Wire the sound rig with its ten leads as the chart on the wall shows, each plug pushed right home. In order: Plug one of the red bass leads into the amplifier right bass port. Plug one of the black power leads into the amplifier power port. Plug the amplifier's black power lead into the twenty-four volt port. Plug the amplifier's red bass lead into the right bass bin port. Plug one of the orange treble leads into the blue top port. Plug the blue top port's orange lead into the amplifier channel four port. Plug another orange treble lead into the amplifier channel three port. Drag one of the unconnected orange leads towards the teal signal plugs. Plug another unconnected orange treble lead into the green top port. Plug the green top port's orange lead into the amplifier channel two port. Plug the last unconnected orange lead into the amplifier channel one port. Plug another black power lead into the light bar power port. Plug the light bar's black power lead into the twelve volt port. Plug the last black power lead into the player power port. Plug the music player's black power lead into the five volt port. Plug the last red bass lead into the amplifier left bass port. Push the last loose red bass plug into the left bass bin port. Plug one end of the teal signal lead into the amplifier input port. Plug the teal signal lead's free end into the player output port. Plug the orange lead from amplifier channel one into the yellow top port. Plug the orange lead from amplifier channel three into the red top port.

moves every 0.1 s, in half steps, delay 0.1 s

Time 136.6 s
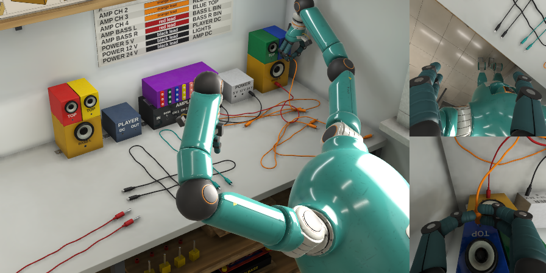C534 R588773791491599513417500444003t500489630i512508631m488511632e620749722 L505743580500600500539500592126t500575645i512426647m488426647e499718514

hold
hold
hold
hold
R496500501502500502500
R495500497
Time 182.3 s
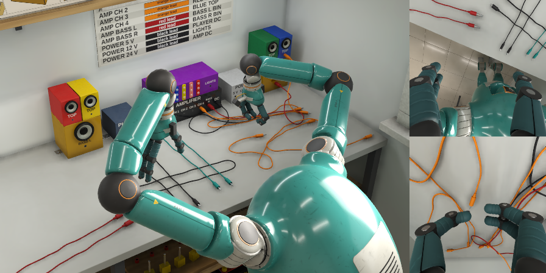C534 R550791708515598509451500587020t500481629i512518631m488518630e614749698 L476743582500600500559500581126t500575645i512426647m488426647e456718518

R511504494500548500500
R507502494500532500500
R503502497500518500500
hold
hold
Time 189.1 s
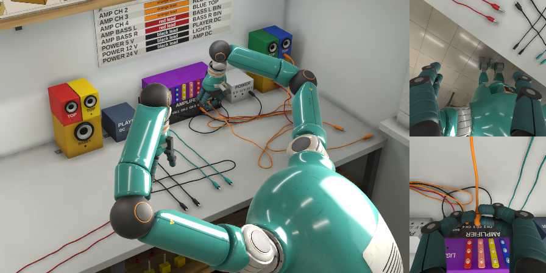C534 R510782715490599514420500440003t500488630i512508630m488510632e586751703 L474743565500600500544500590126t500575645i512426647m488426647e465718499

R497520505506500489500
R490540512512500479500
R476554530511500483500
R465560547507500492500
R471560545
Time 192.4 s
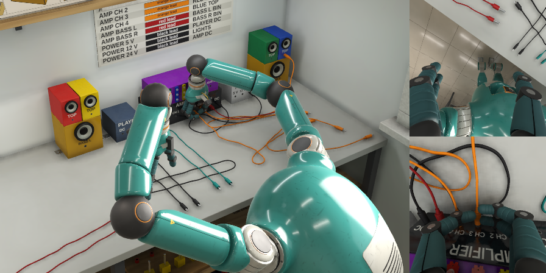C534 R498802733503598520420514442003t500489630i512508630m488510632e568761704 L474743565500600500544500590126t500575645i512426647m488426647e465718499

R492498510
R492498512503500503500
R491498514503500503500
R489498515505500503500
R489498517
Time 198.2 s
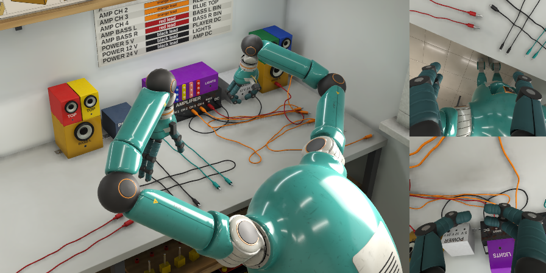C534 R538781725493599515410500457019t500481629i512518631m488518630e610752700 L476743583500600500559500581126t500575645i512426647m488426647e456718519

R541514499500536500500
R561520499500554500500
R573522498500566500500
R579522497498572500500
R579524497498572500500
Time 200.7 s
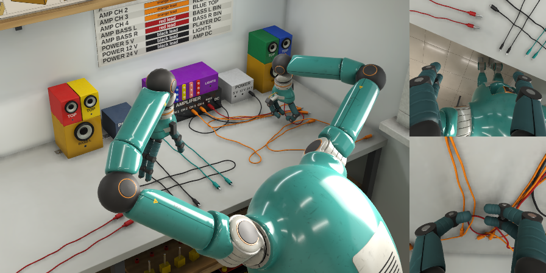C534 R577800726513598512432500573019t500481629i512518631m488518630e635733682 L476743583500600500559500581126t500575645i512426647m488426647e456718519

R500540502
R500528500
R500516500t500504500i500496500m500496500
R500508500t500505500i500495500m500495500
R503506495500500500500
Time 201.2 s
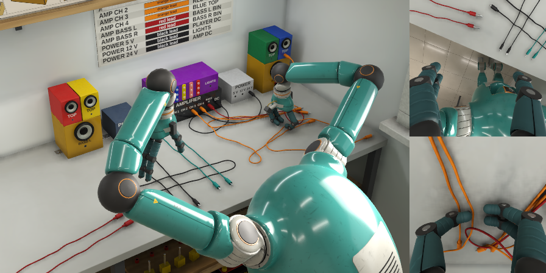C534 R577808726513598512433500574014t500484629i512515630m488515630e634735683 L476743582500600500559500581126t500575645i512426647m488426647e456718519

Rt500503500i500496501m500495500
R505504495t500503500i500496501m500495500
R505504495m500495500
Rt500503500i500496501m500495500
Rt500504500i500496501m500495500
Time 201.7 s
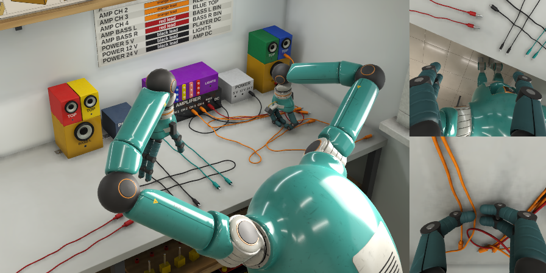C534 R578808725513598512433500574004t500488629i512511629m488509631e634734682 L476743582500600500559500581126t500575645i512426647m488426647e456718519

Rt500504500m500495500
R502500498t500504500i500496501m500495500
R502496498t500504500i500496501m500495500
R502488498t500504500i500496501m500496500
R502478500t500505499i500495500
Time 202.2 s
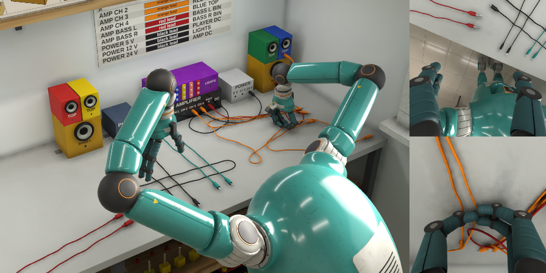C534 R578807725513598512433500574000t500492630i512506631m488504632e635734682 L476743583500600500559500581126t500575645i512426647m488426647e456718519

R500468500t500500499i500495500
R500464500t500502498i500499499m500497498
R500476500t500505496i500497497m500494496
Rt500508495i500496496m500493495
R500500500t500509494
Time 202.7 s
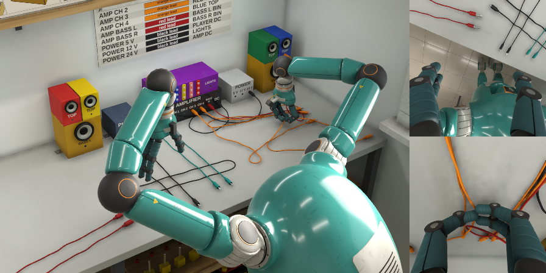C534 R578800725513598512433500574000t500492630i512504631m488503632e635733681 L476743583500600500559500581126t500575645i512426647m488426647e456718519

Rt500508495i500495497
hold
R500498500
R499484494502500502500
R495466489505498505500
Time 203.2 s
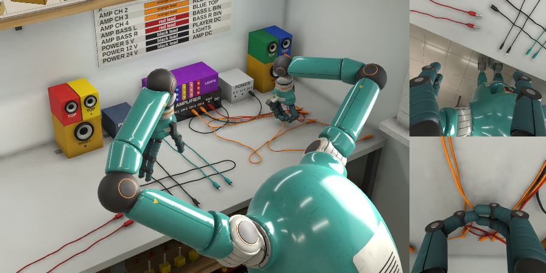C534 R578799725513598512433499574000t500493630i512503630m488503632e636732680 L476743583500600500559500581126t500575645i512426647m488426647e456718519

R493448485508496508500
R492436481510494508500
R491434479510494508500
R492434481508494508500e520494477
R496432482508494508500e518496480
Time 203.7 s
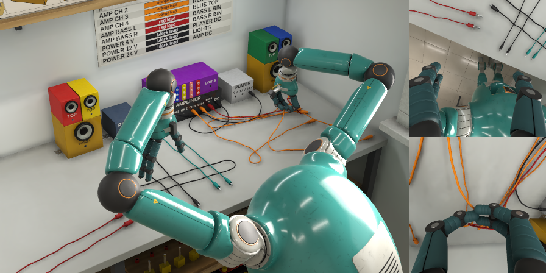C534 R576784720505598520431489571000t500493630i512503630m488503632e639728675 L476743583500600500559500581126t500575645i512426647m488426647e456718519

R499432484508494508500e516496480
R501430487508496508500
R502432489506496507500
R502432489506494507500
R504432491508494507500
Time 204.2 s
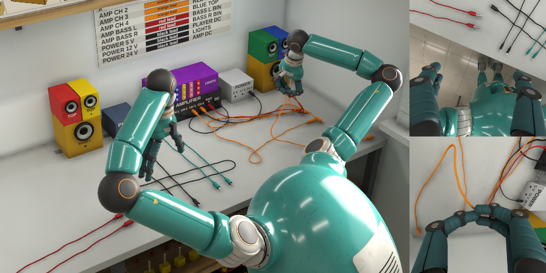C534 R575764717495596528428477566000t500493630i512503630m488503632e644727669 L476743583500600500559500581126t500575645i512426647m488426647e456718519

R504430491508496507500
R504430491506496507500
R504432491506494507500
R504434491505494505500
R504442491505496505500
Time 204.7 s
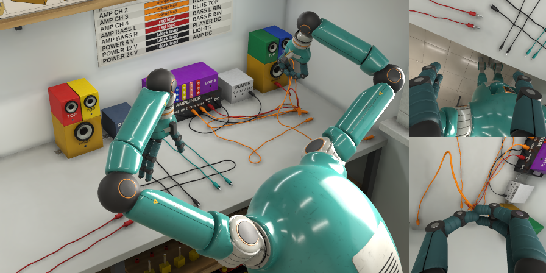C534 R576746714488594533427470561000t500494630i512503630m488503632e644726668 L476743583500600500559500581126t500575645i512426647m488426647e456718519

R503454493503498505500
R501468496503498503500e495500507
R500480498
hold
R500498500
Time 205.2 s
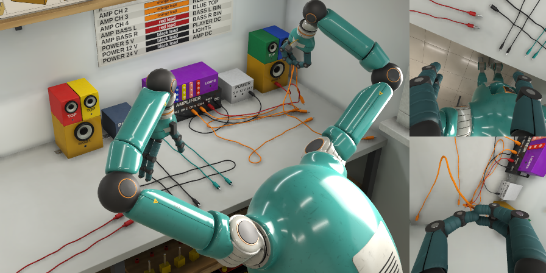C534 R577737713485593534427466559000t500494630i512503630m488503632e643725669 L476743583500600500559500581126t500575645i512426647m488426647e456718519

hold
hold
hold
hold
hold
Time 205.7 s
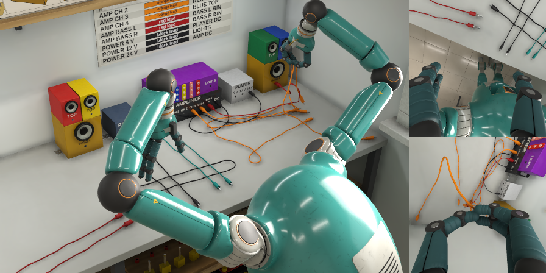C534 R577737713485593534427466559000t500494630i512503630m488503632e643725669 L476743583500600500559500581126t500575645i512426647m488426647e456718519

hold
hold
hold
hold
hold
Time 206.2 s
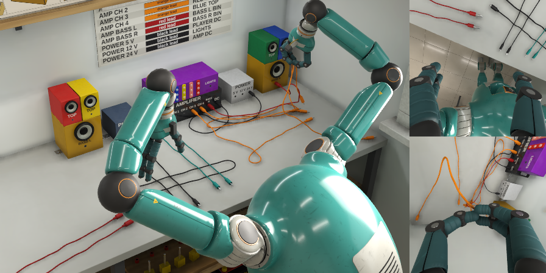C534 R577737713485593534427466559000t500494630i512503630m488503632e643725669 L476743583500600500559500581126t500575645i512426647m488426647e456718519

hold
R493490497500498500500
R486480493
R481472490500496500500
R477466489502496500500
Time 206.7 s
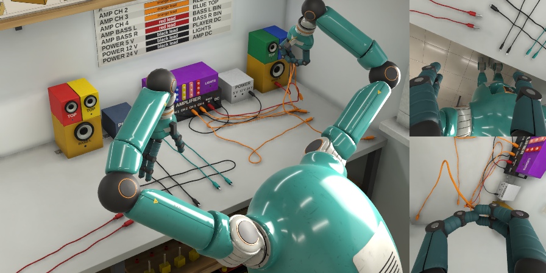C534 R574733712484593534426466558000t500494630i512503630m488503632e640723670 L476743583500600500559500581126t500575645i512426647m488426647e456718519

R475464487502496500500
R475464487500494500500
R475464487500494500500
R475466489500496500500
R477470489500496500500
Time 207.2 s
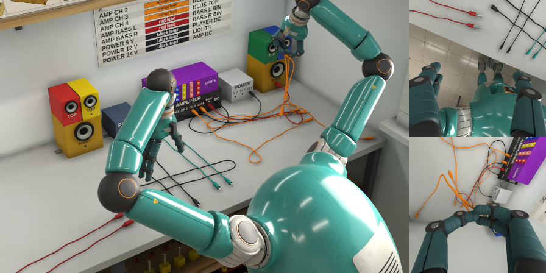C534 R568724709483593534423466555000t500494630i512503630m488503632e634716668 L476743583500600500559500581126t500575645i512426647m488426647e456718519

R482476492500496502500
R489482494
R493490497
R498496498
hold
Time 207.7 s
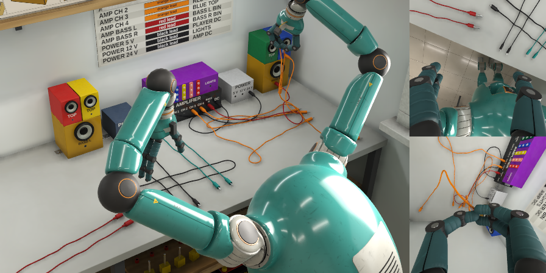C534 R565719707482592534423466553000t500494630i512503630m488503632e630711665 L476743583500600500559500581126t500575645i512426647m488426647e456718519

hold
hold
hold
hold
hold
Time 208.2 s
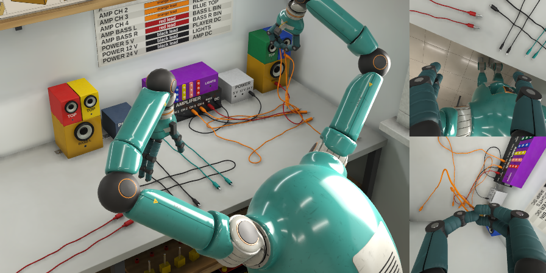C534 R565719707482592534423465553000t500494630i512503630m488503632e630711664 L476743583500600500559500581126t500575645i512426647m488426647e456718519

hold
hold
hold
hold
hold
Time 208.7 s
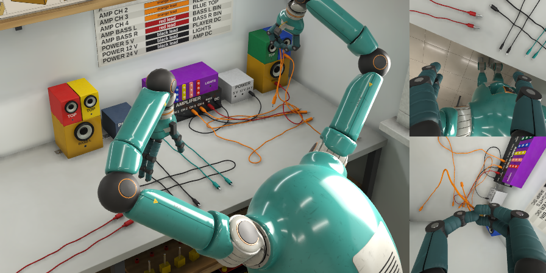C534 R565719707482592534423465553000t500494630i512503630m488503632e630711665 L476743583500600500559500581126t500575645i512426647m488426647e456718519

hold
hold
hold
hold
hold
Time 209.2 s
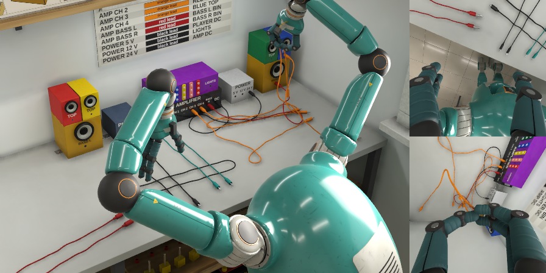C534 R565719707482592534423465553000t500494630i512503630m488503632e630711665 L476743583500600500559500581126t500575645i512426647m488426647e456718519

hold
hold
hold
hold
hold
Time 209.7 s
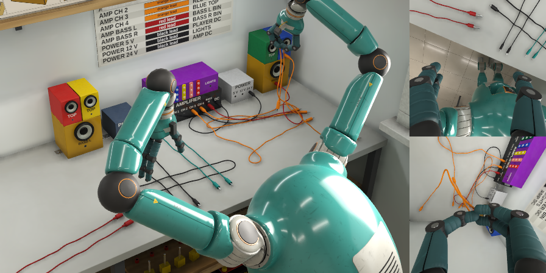C534 R565719707482592534423465553000t500494630i512503630m488503632e630711665 L476743583500600500559500581126t500575645i512426647m488426647e456718519

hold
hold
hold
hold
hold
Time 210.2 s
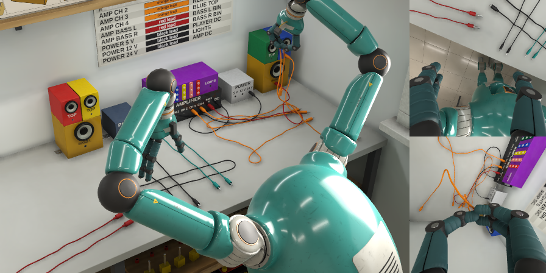C534 R565719707482592534423465553000t500494630i512503630m488503632e630711665 L476743583500600500559500581126t500575645i512426647m488426647e456718519

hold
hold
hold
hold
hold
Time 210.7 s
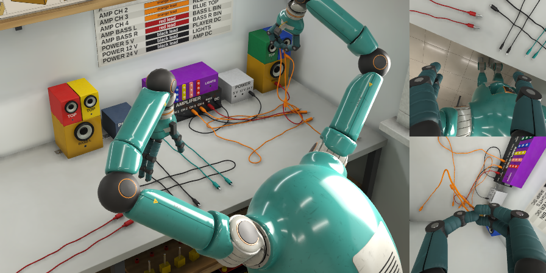C534 R565719707482592534423465553000t500494630i512503630m488503632e630711665 L476743583500600500559500581126t500575645i512426647m488426647e456718519

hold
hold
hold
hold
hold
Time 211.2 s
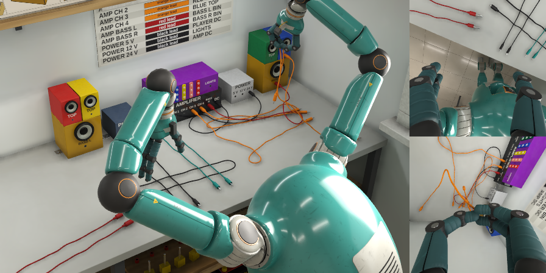C534 R565719707482592534423465553000t500494630i512503630m488503632e630711665 L476743583500600500559500581126t500575645i512426647m488426647e456718519

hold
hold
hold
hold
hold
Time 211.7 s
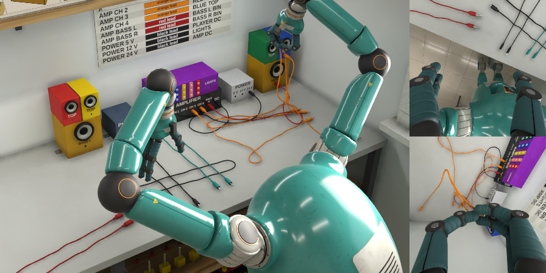C534 R565719707482592534423465553000t500494630i512503630m488503632e630711665 L476743583500600500559500581126t500575645i512426647m488426647e456718519

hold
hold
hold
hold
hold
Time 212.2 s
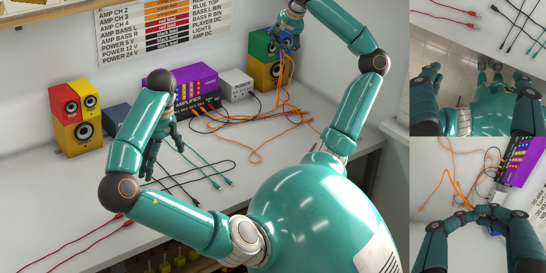C534 R565719707482592534423465553000t500494630i512503630m488503632e630711665 L476743583500600500559500581126t500575645i512426647m488426647e456718519

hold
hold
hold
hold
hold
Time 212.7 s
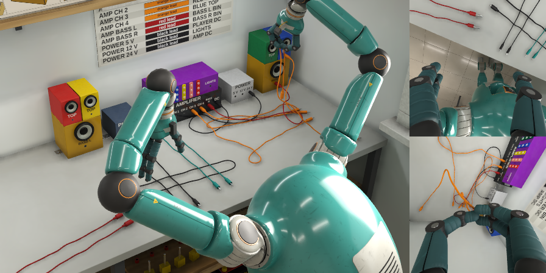C534 R565719707482592534423465553000t500494630i512503630m488503632e630711665 L476743583500600500559500581126t500575645i512426647m488426647e456718519

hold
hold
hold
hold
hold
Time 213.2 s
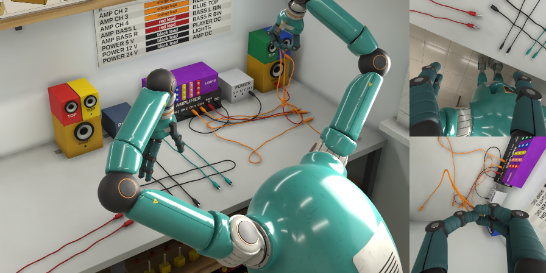C534 R565719707482592534423465553000t500494630i512503630m488503632e630711665 L476743583500600500559500581126t500575645i512426647m488426647e456718519

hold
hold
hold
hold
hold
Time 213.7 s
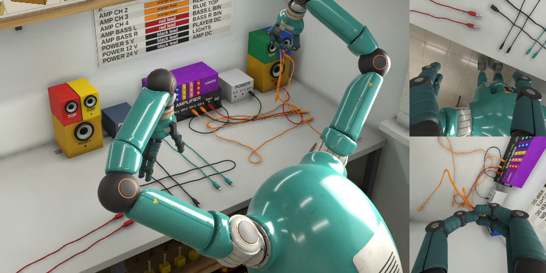C534 R565719707482592534423465553000t500494630i512503630m488503632e630711665 L476743583500600500559500581126t500575645i512426647m488426647e456718519

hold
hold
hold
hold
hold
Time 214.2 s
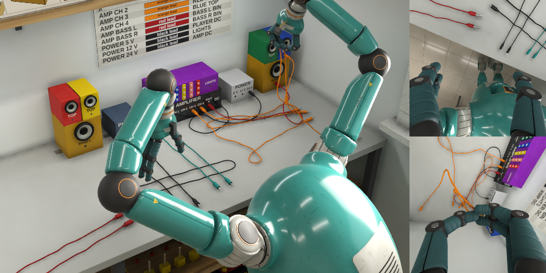C534 R565719707482592534423465553000t500494630i512503630m488503632e630711665 L476743583500600500559500581126t500575645i512426647m488426647e456718519

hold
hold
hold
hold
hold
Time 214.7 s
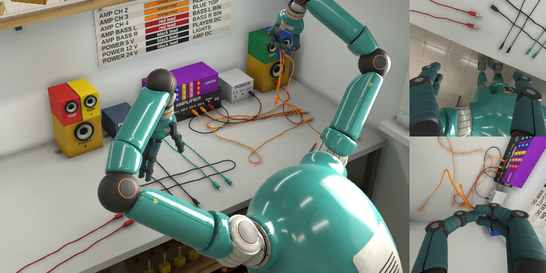C534 R565719707482592534423465553000t500494630i512503630m488503632e630711665 L476743583500600500559500581126t500575645i512426647m488426647e456718519

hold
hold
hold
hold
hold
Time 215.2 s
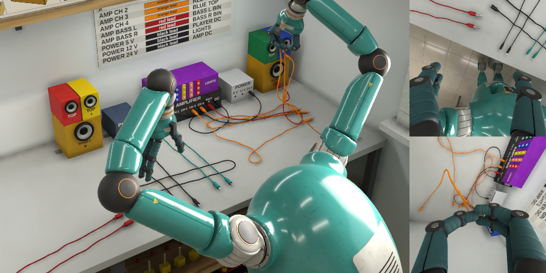C534 R565719707482592534423465553000t500494630i512503630m488503632e630711665 L476743583500600500559500581126t500575645i512426647m488426647e456718519

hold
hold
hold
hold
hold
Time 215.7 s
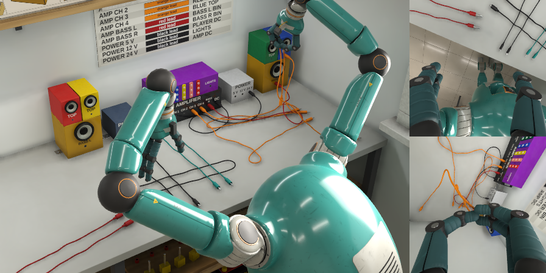C534 R565719707482592534423465553000t500494630i512503630m488503632e630711665 L476743583500600500559500581126t500575645i512426647m488426647e456718519

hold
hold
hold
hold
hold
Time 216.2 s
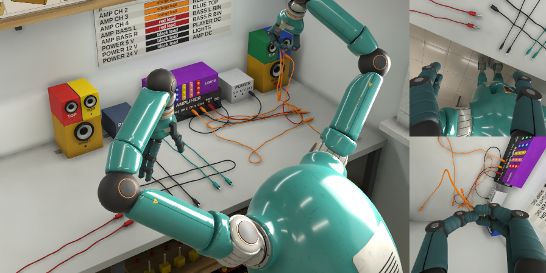C534 R565719707482592534423465553000t500494630i512503630m488503632e630711665 L476743583500600500559500581126t500575645i512426647m488426647e456718519

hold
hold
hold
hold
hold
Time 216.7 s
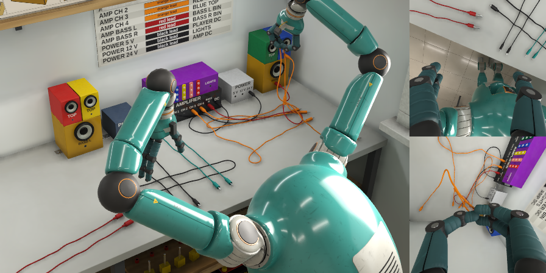C534 R565719707482592534423465553000t500494630i512503630m488503632e630711665 L476743583500600500559500581126t500575645i512426647m488426647e456718519

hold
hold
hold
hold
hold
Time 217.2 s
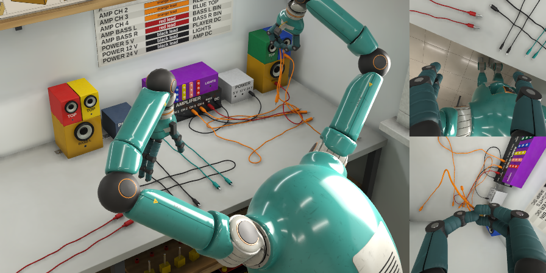C534 R565719707482592534423465553000t500494630i512503630m488503632e630711665 L476743583500600500559500581126t500575645i512426647m488426647e456718519

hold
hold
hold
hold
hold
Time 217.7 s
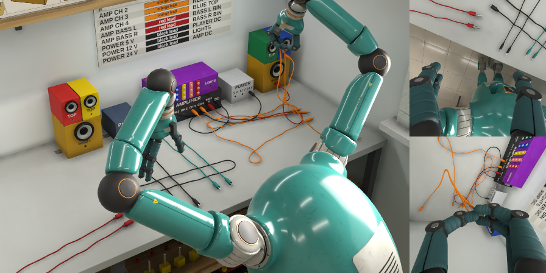C534 R565719707482592534423465553000t500494630i512503630m488503632e630711665 L476743583500600500559500581126t500575645i512426647m488426647e456718519

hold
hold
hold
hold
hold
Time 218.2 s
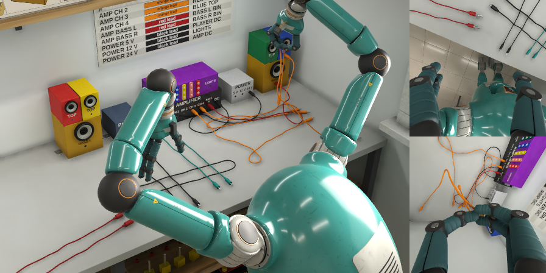C534 R565719707482592534423465553000t500494630i512503630m488503632e630711665 L476743583500600500559500581126t500575645i512426647m488426647e456718519

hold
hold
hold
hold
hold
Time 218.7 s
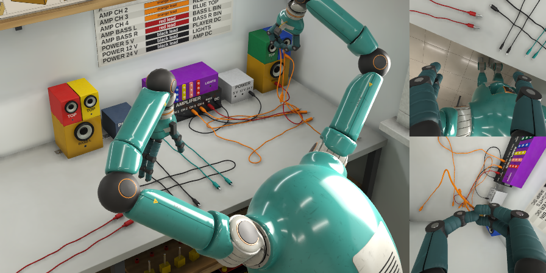C534 R565719707482592534423465553000t500494630i512503630m488503632e630711665 L476743583500600500559500581126t500575645i512426647m488426647e456718519

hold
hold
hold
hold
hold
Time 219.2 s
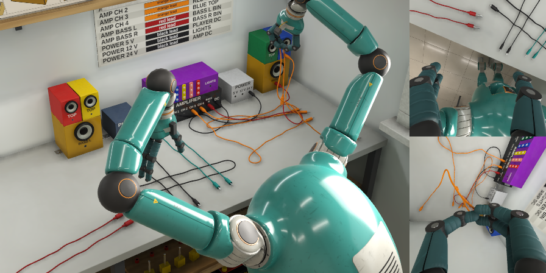C534 R565719707482592534423465553000t500494630i512503630m488503632e630711665 L476743583500600500559500581126t500575645i512426647m488426647e456718519

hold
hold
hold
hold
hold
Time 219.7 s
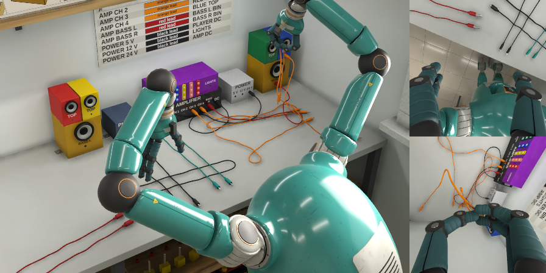C534 R565719707482592534423465553000t500494630i512503630m488503632e630711665 L476743583500600500559500581126t500575645i512426647m488426647e456718519

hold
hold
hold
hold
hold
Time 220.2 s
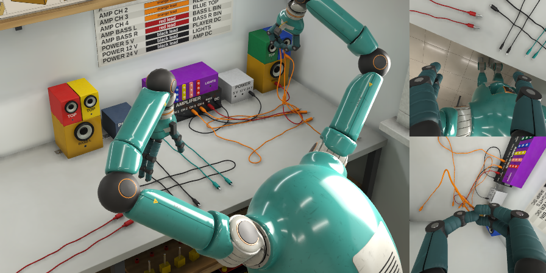C534 R565719707482592534423465553000t500494630i512503630m488503632e630711665 L476743583500600500559500581126t500575645i512426647m488426647e456718519

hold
R519514504502506500500
R541530508506512499500
R560544512508518498500
R572554513510524498500e557558510
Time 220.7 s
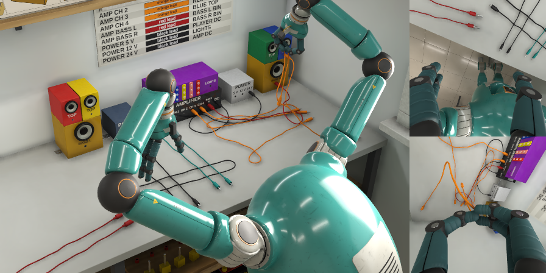C534 R571723708484591538426464556000t500494630i512503630m488503632e634715666 L476743583500600500559500581126t500575645i512426647m488426647e456718519

R574558512510526498500e561552491
R574558512510524498500e562538466
R572558511509524496500
R567564508507524494500
R542574497498516492500e535528472
